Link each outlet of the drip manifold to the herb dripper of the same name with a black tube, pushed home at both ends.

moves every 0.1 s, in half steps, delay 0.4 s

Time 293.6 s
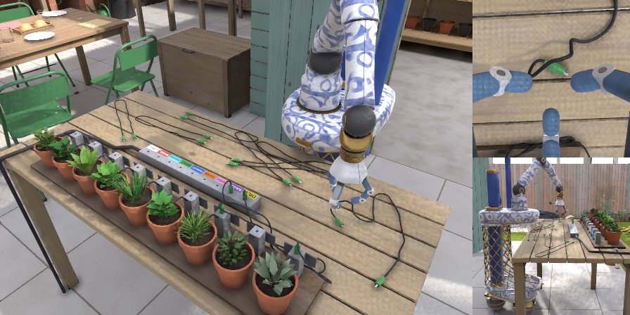C536 R571664427501600500540499408038t500473633i523514633m477513633e573538479

R498500504500428503500t500504501
R496500505501428502500e484502502
R496502505500428500500t500502500
R496502505500428500500
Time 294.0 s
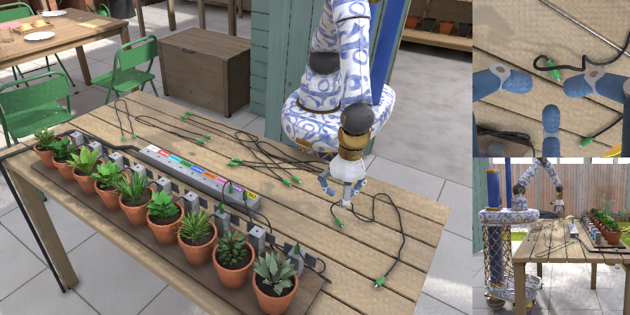C536 R570663428501600499582499443033t500472632i519511632m481511632e568537481

R496504505498428501500
R498506504498430501500
R498506504500450500500
R500506503500472500500
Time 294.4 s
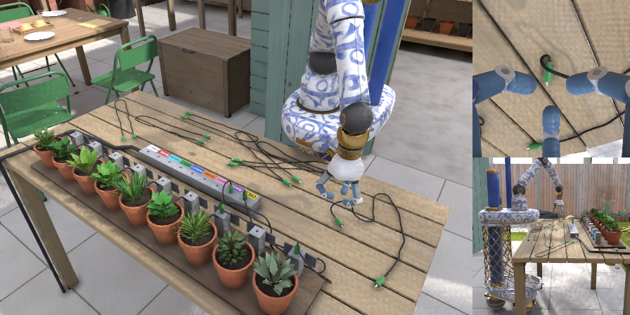C536 R570663429501600500600499502032t500476633i521512633m480512632e562538481

R498504501500488500500
R500502500
hold
hold
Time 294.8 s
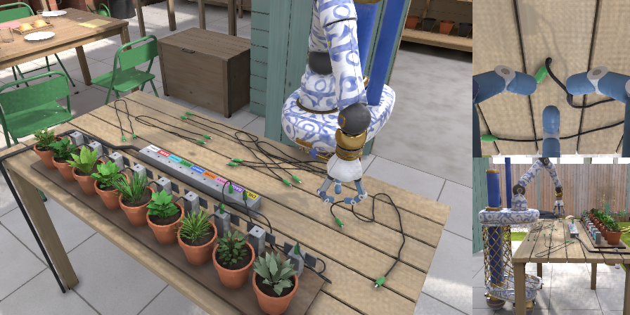C536 R569665430501600500593500538032t500476633i521512633m480512632e558538481

R500506500500502500500
R502516499500504500500
R502528499
R500536500
R500540500
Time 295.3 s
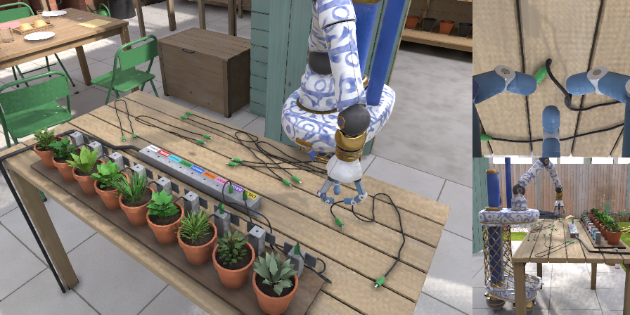C536 R569665430501600500591500541032t500476633i521512633m480512632e558539481

R500540500
R500536500
R500530500
R500526500
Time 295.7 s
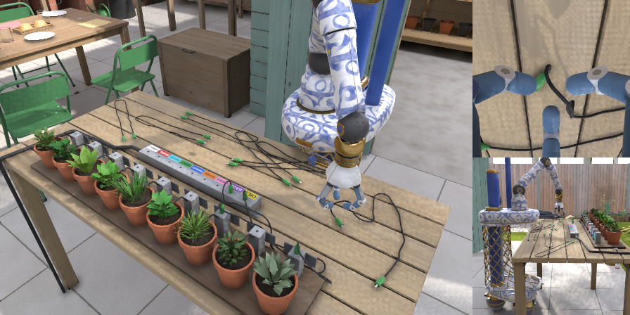C536 R569672430501600500592500539032t500476633i521512633m480512632e558543476

R500522500
R500518500
R500512500
R500506500
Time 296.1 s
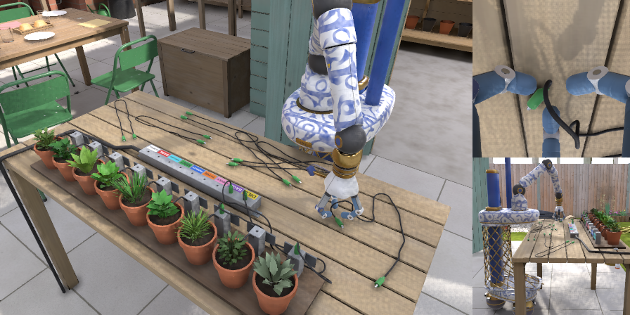C536 R569679430501600500592499539032t500476633i521512633m480512632e558547473

R500504500
hold
hold
Rt500504501i496498501m504498501
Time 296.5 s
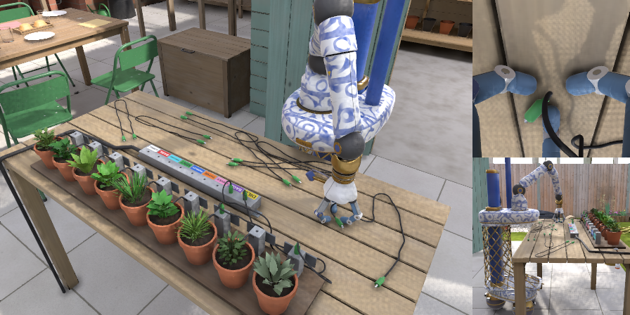C536 R569683430501600500592500539032t500476632i521512632m480512632e559549470

Rt500504500
Rt500504500m504498500
Rt500503500i496497500m504497500
Rt500503500i496497500m504497500
Rt500503500m504498500
Rt500503501i496498501m504498501
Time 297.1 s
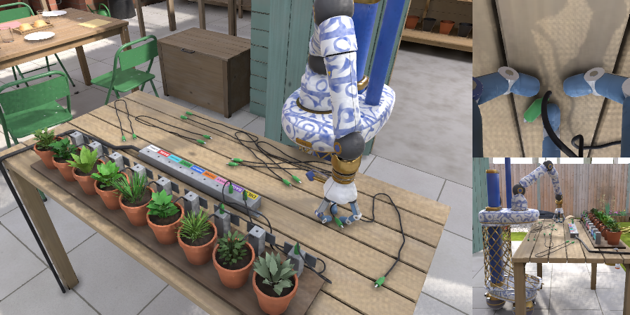C536 R569683430500600499592500539024t500480632i517510632m483510632e559549470

Rt500503501i497498501m504498501
Rt500504501i496498501m504498501
Rt500504500i496498500m504497500
Rt500504500i496498500m504497500
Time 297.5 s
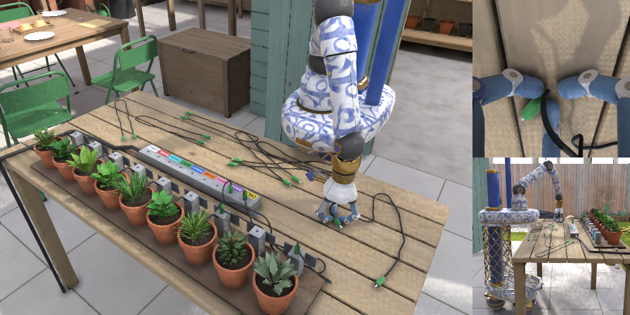C536 R569683430500600499592500539016t500483632i514508632m487507632e559549470

Rt500499500i496498500m500499500
Ri496498500m499500500
Ri496497500
Ri496498500
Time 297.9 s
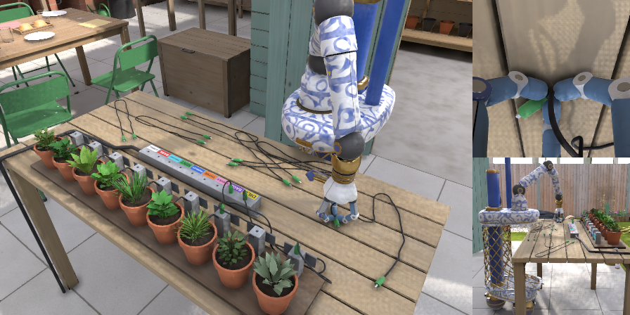C536 R569683430500600499592500539006t500488632i509505632m491505633e559549470

Ri496498500
Ri496498500
Ri496498500
Ri496498500
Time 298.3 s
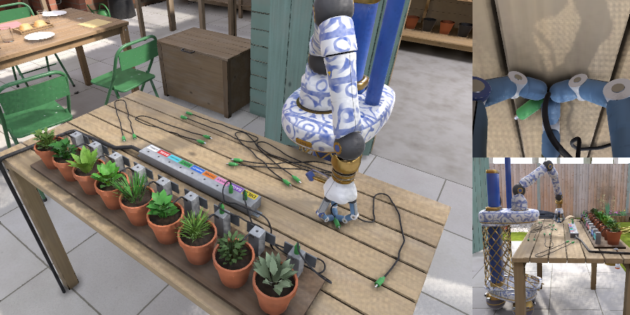C536 R569683430500600499592500539005t500487632i506503632m491505632e559549470

Ri499500500m501500500
Rt500503499i497498498m504499498
Rt500505498i494497496m507497496
Rt500506497i493496494m508496495
hold
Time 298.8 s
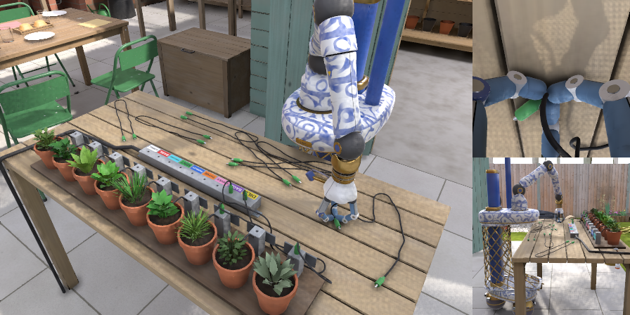C536 R569683430500600499592500539004t500486632i504502632m490505632e559549470

R500498500
R498490501
R498478501
R500466500t500503498i495497497m504498497
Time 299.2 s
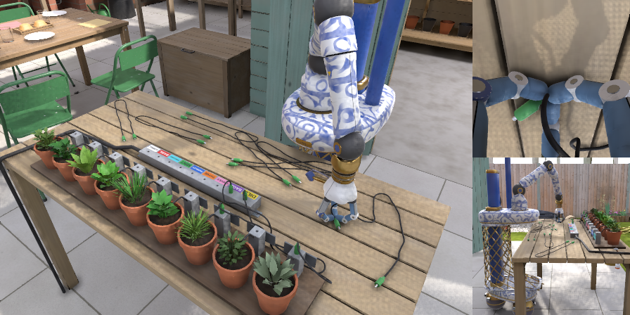C536 R569683430500600499592500539002t500487632i504502632m491504632e559549470

R500460500t500499501i501500501m504498501
R498456501
R498466501
R498484501m506497499
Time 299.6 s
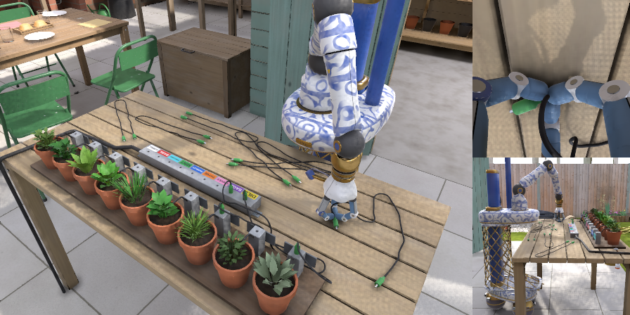C536 R569681430501600499592500539000t500488632i503502631m492504632e558548472

Rm507497498
Rt500502499i497499498m504498497
Rt500505498i493498496m506497494
Rt500505497i492497495m507496493
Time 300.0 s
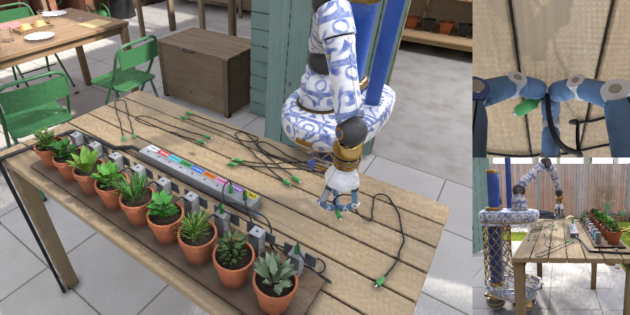C536 R569672430500600499592500539003t500486633i506502633m493503634e558543477

Rt500503499i495499497m505497496
R500498500m505497496
R498490497497494502500
R495478494496482505500
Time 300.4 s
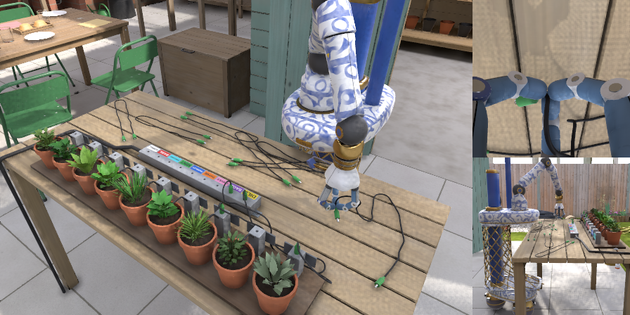C536 R569672430501600500592500539001t500487633i506502633m494503634e558543477

R492468489492462513500
R486464481487440519500i495498497
R484462477487430524500
R481462477489430530500t500503498i494498496m506497495
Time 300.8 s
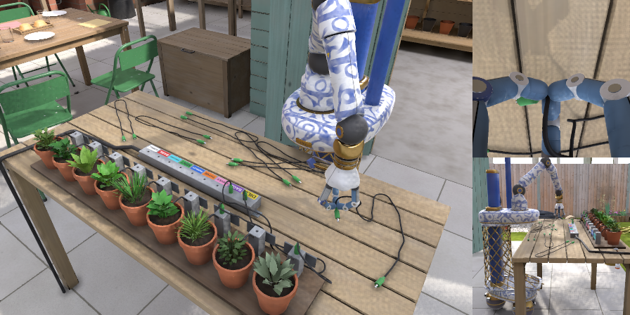C536 R569671430500600499591501541000t500488632i506502633m495503634e558542478

R480464475492430533500t500504498m507496495e534478520
R483466476494430533500i493497495m507496494e532482517
R479466474497430537500t500505497i492496494m508495493
R479468474498432538500i491496494m509495493
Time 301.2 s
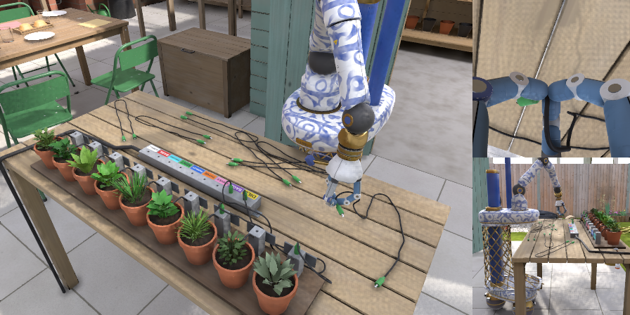C536 R566664426490599489567515573000t500488633i506502633m495503634e561537482

R481470474502434540500i491496493m509495492
R481470474504436544500
R480468472505440545500
R480470472508440549500t500505497
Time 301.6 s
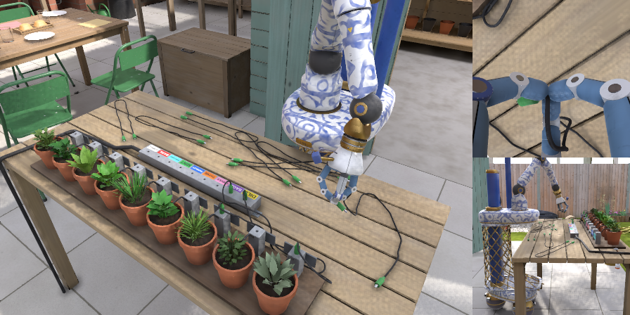C536 R561656420475593475515529595000t500488632i506502633m495503634e567533486

R479472474510442552500
R479472474513446552500
R481472474514448554500m509495493
R483474476515450556500
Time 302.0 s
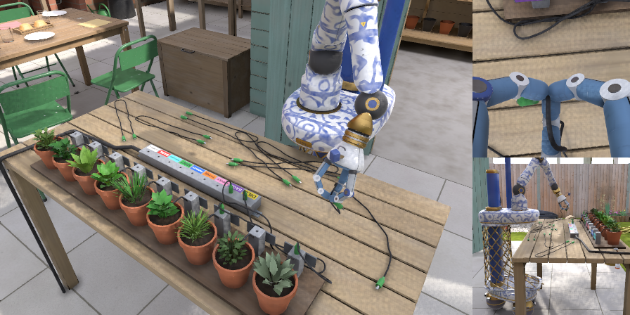C536 R556649413462584462459521589000t500488632i506502633m495503634e571532487

R486480481514462544500
R488486487510478527500
R493492493502490513500
hold
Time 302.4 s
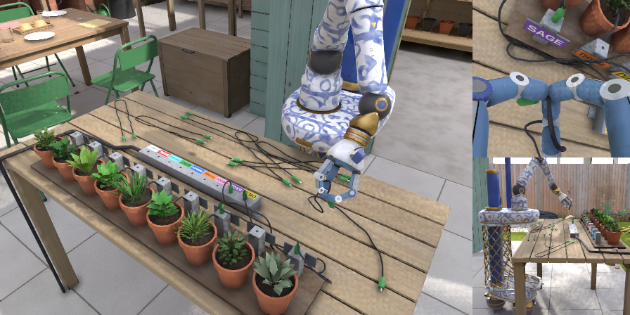C536 R551642407450571451423489563000t500488632i506502633m495503634e574532487

hold
hold
hold
hold
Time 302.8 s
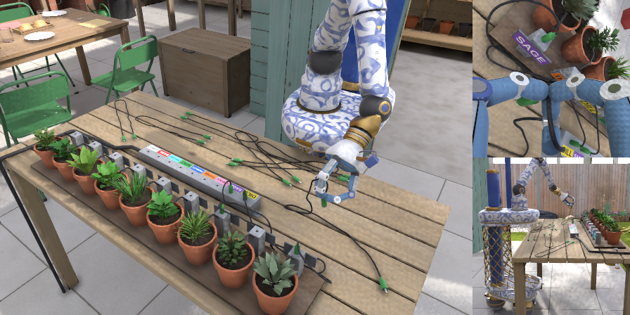C536 R548639404444563445417466545000t500488632i506502633m495503634e576533486

R500500500 B497503500
B490509500
B483516500
B479519500
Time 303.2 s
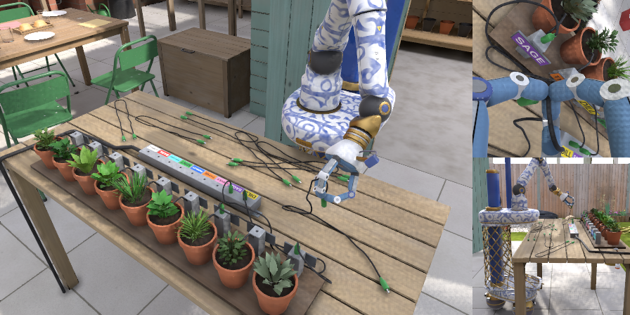C536 R548639404444562445417466545000t500488632i506502633m495503634e576533485

B481518500
B486512500
B494505500
hold
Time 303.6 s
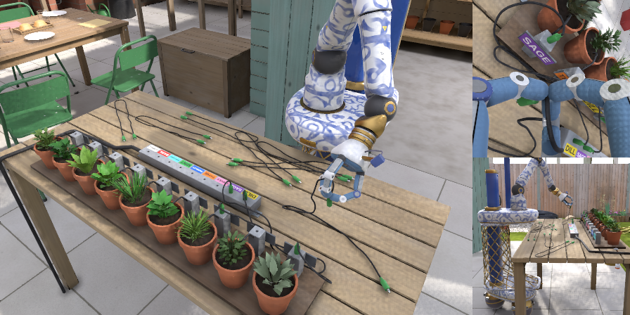C536 R554639404444563445417466545000t500488632i506502633m495503634e581533486

hold
hold
hold
hold
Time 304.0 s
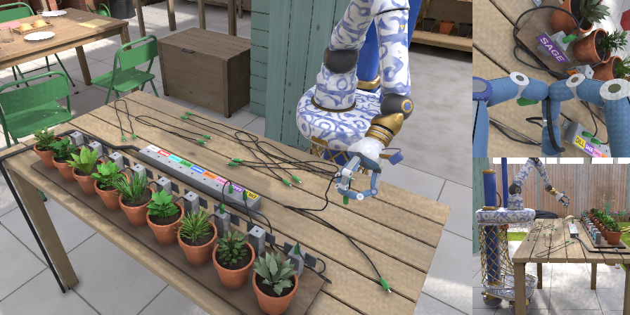C536 R562639406444562445418466545000t500488632i506502633m495503634e589533488

hold
hold
hold
hold
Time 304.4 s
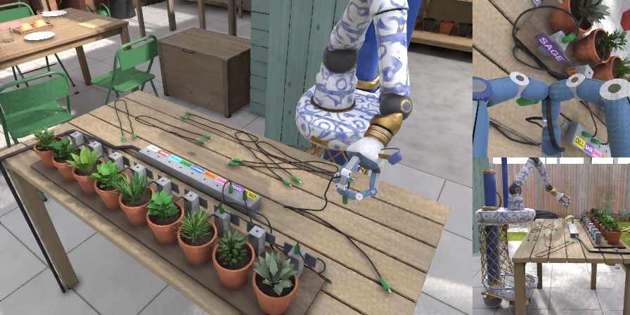C536 R562639406444562445417466545000t500488632i506502633m495503634e589533488

hold
hold
hold
hold
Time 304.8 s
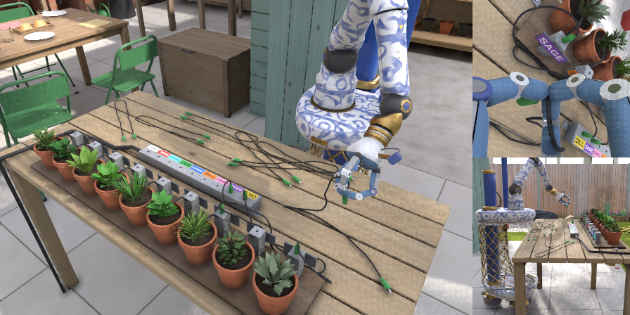C536 R562639406444563445417466545000t500488632i506502633m495503634e589533488

hold
hold
R498500501500502500500
R495500503500504500500
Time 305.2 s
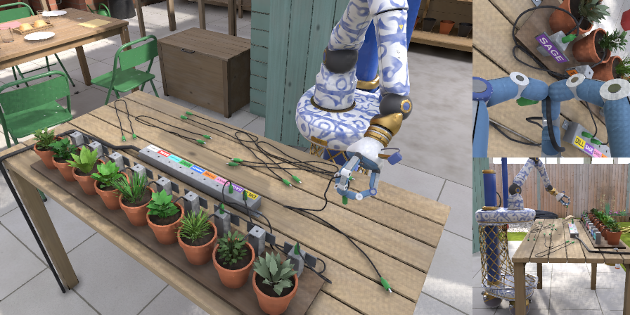C536 R562639406444563445417466545000t500488632i506502633m495503634e589533488

R489502505502508499500
R484504509502514499500
R479504512502520499500
R476504515500526497500e509506491
